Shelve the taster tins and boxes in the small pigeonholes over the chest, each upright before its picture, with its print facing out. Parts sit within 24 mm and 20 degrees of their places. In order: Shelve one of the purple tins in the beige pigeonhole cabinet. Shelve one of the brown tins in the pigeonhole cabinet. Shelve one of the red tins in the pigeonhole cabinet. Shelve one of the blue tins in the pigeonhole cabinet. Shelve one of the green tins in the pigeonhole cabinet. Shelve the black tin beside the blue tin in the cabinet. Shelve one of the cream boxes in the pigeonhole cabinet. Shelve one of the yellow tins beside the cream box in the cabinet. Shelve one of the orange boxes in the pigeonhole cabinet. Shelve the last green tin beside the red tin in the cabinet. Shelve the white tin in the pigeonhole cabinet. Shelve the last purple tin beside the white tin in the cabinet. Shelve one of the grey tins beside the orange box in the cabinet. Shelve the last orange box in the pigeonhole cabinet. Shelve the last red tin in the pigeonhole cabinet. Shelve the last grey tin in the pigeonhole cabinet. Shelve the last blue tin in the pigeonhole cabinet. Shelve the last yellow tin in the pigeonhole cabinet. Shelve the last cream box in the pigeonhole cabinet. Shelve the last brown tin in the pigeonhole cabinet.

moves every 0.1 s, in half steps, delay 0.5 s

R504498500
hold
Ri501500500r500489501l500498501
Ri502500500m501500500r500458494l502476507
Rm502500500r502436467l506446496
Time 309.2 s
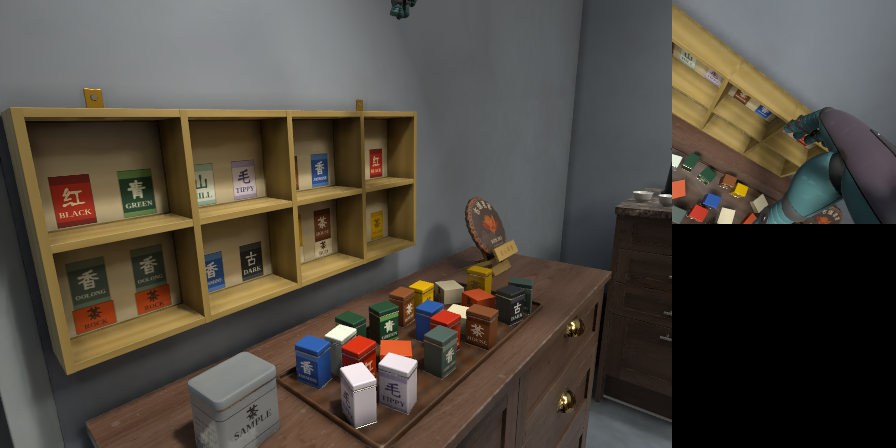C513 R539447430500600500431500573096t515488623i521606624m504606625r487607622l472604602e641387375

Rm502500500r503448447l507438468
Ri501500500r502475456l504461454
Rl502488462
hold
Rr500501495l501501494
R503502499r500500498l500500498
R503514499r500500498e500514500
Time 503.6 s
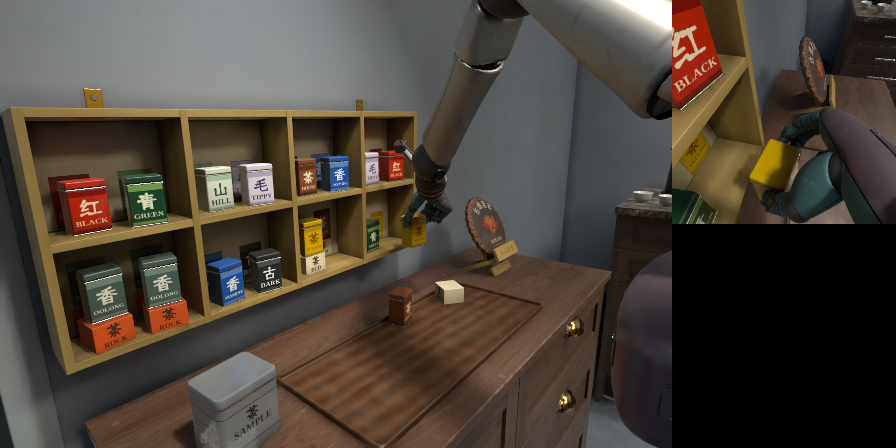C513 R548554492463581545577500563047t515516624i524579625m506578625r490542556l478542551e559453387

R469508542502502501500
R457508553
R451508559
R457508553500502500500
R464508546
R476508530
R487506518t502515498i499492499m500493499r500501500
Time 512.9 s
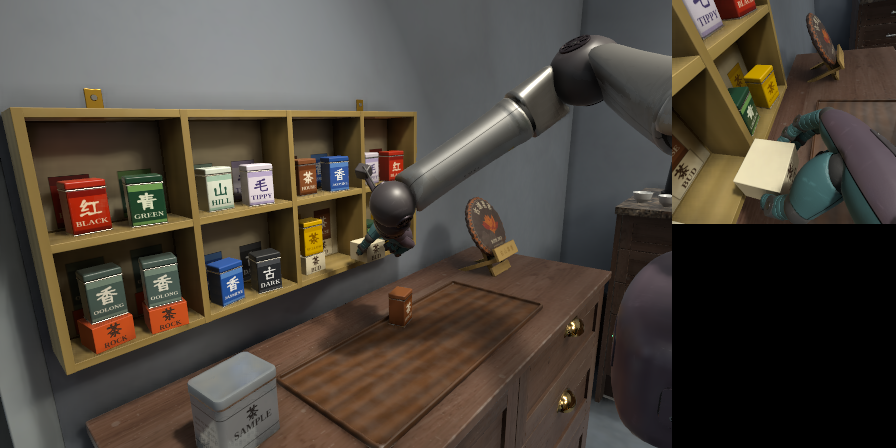C513 R518561461453568556577500564053t515512624i523579625m506580625r490542556l478541551e594481409

hold
hold
hold
R503500499
hold
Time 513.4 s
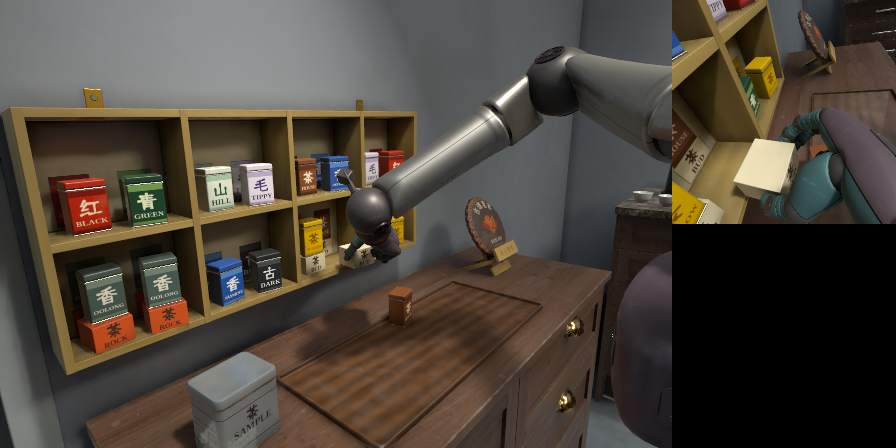C513 R512563457457568559581500559053t515512624i523579625m506580625r490542556l478541551e587483409

hold
R495500508
R485502519500502500500
R470506540500506500500
R459508554500508500500
R454508561
R459508557
R473508539t500512499m501495499r500501499
R486510522t500509499i499495499m501497499
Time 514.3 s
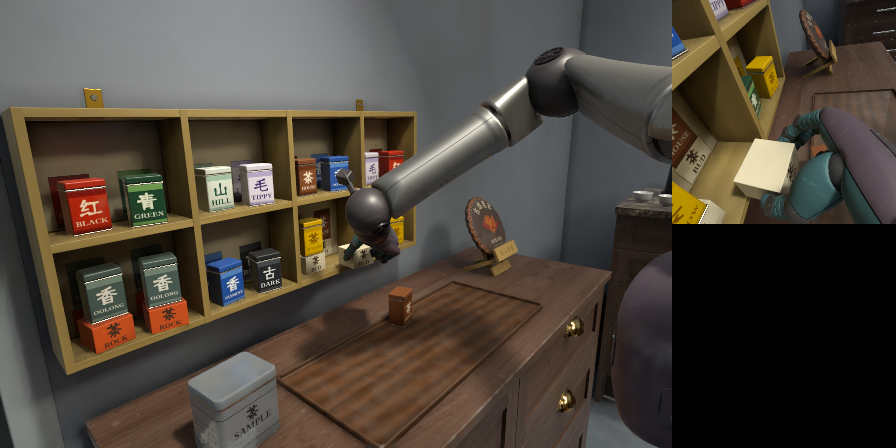C513 R511563458457568559581500559053t515512624i523579625m506580625r490542556l478541551e586484409

R495510508t500503500i500498500m500499500r500501500
R499508502t500499500i500501500m499501500r500499500
Rt501497500i500503500m499503500
R501502498t500495500i500505500m500505500
Rt500496500
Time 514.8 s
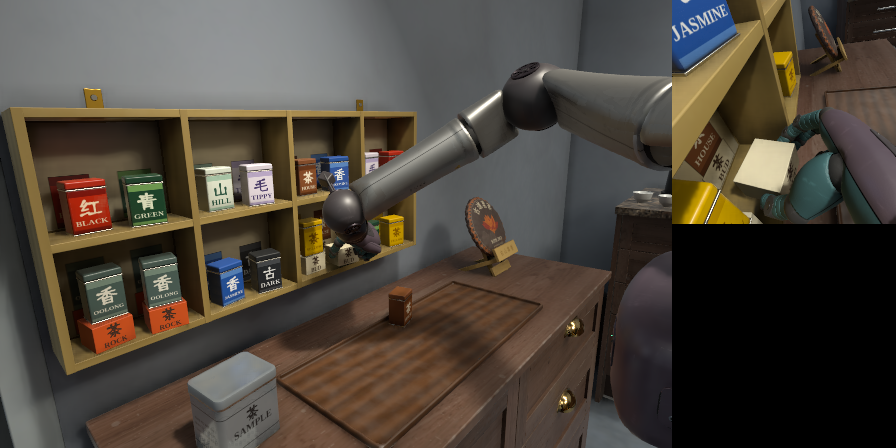C513 R504565468459569560583500556053t515512624i523579625m506580625r490542556l478541551e578489410

Rt500498500i500504500m500503500r500499502l500499501
Rm500502500r500499504l500499504
Rl500499503
R504498493r500499506l501499506
R511498486
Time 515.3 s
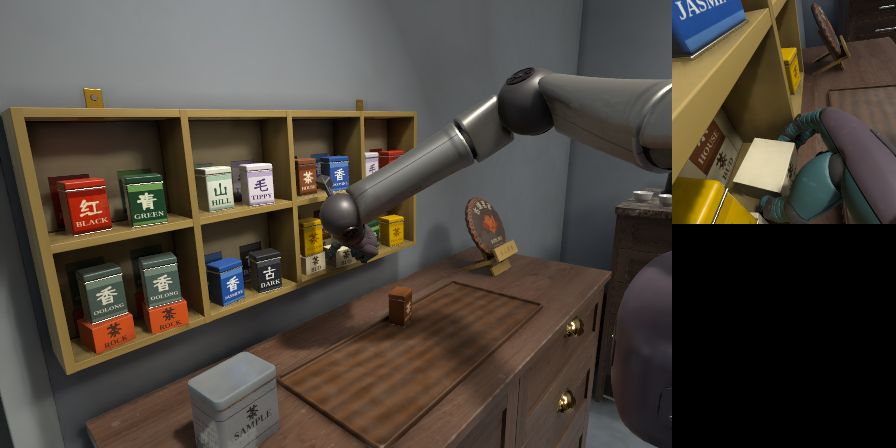C513 R502567470459568560583500556059t515509624i523583625m506583625r490542556l478541551e577490410

R522494469r500500504l501499504e518494502
R538490448r500500502l500500502e532484501
R554488433r500500502e549476501
R574492428500494500500
R596500438500488500500t500501500
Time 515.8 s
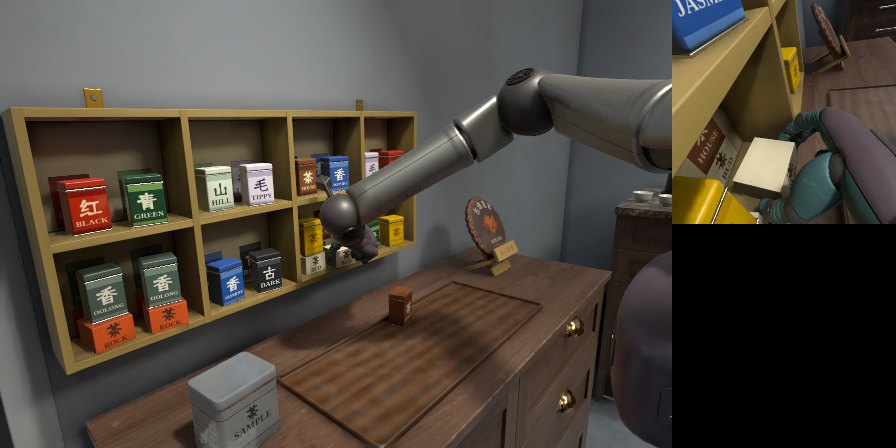C513 R502567470459568560583500556065t515506624i523586625m506587625r490540561l478540555e577490410

R619510455500478500500
R632522470500472500500
R633528485500468500500e640470477
R618528497500468500500
R595528508500472500500
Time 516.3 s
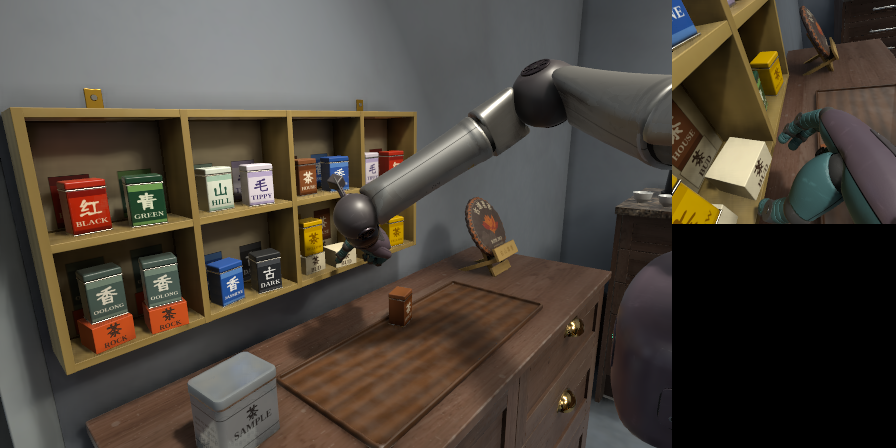C513 R510566461459568560582500557065t515506624i523586625m506587625r490540565l478539559e584487410

R561534515500478500500
R533550519500486500500
R511556516500492500500
R499552513
R495536508500498500500
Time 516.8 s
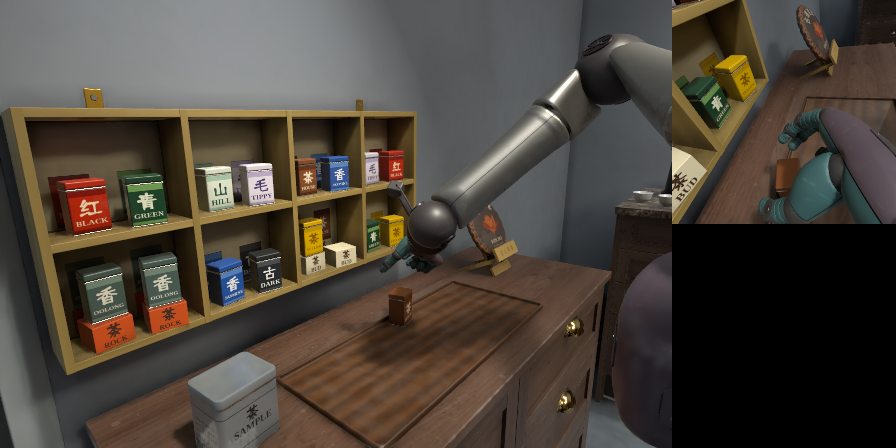C513 R533570455449568552571500570064t515507624i523586625m506587625r490540566l478539559e607480407

hold
hold
hold
hold
R499504502500496500500e507508500
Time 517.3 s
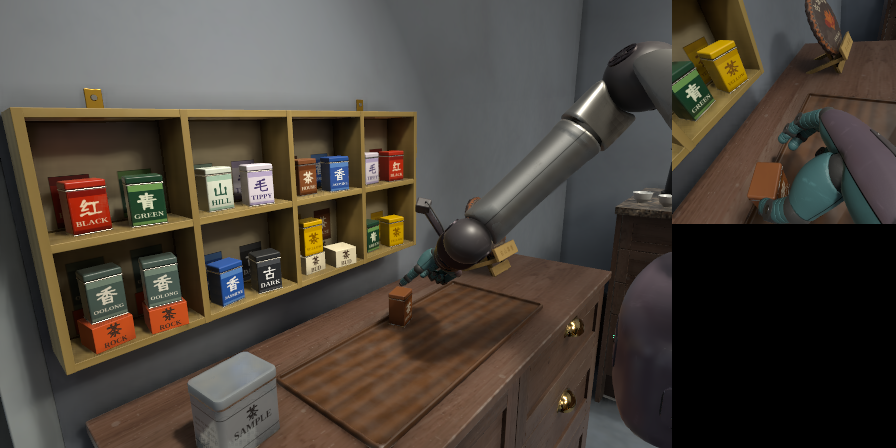C513 R540579458444568547564500577064t515507624i523586625m506587625r490540566l478539559e615484406

R494510506500492500500
R489522514500486500500
R484532518500482500500
R483542515500484500500
R485544512500488500500t500506500i500494500m500494500
R491540506t500512500i500488500m500488500
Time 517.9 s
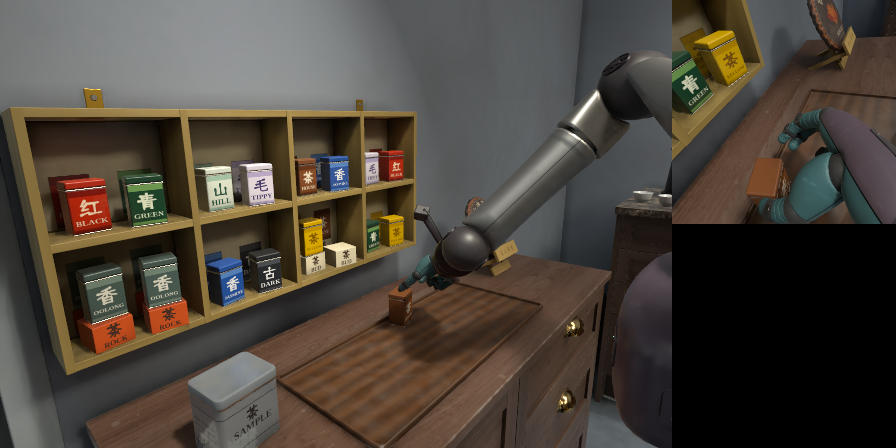C513 R540581459443568546563500578064t515507624i523586625m506587625r490540566l478539559e614486407

R495532504t500501500i500499500m500499500
R497520501t500506500i500498500m500498500r500500499l500500499
Rt501511499i500496500m500497499r500500497l501500497
Rt501517497i500491499m500491498
Rr500500497
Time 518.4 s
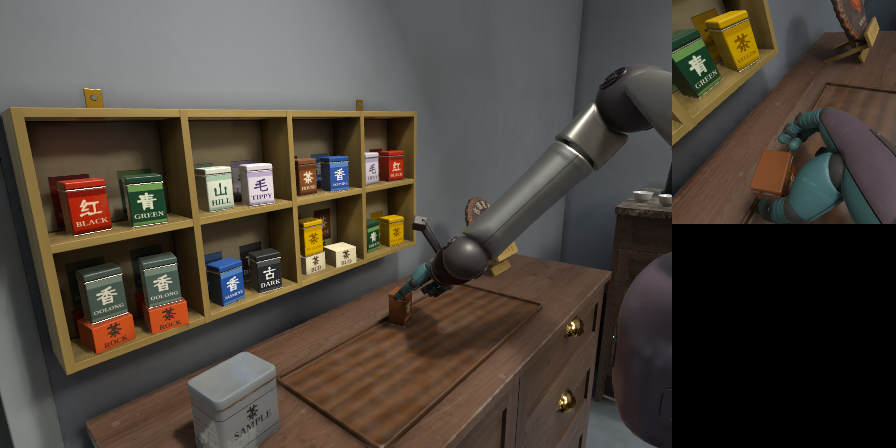C513 R537588462439568540555500583062t515508624i523585625m506586625r490540566l478539559e615492408

Rt500515498i499491499m500491499r500500497l501500498
Ri499491499l501500498
R501492498t501515498r500500497l500500498
R499482497r500500497l500500498
R499460497
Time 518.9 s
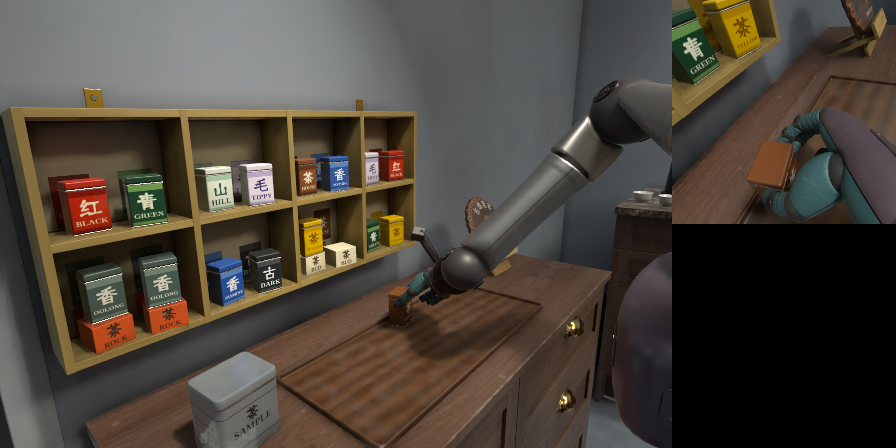C513 R536592462439568539554500584047t515517624i524579625m506580625r490540563l479539557e614495409

R499432497t501516497r500501498l500501498e510448488
R491406499
R476386501500504500500
R451372502500510500500r499501499l500501499
R427362499500518500500e437406484
R408360492500526500500
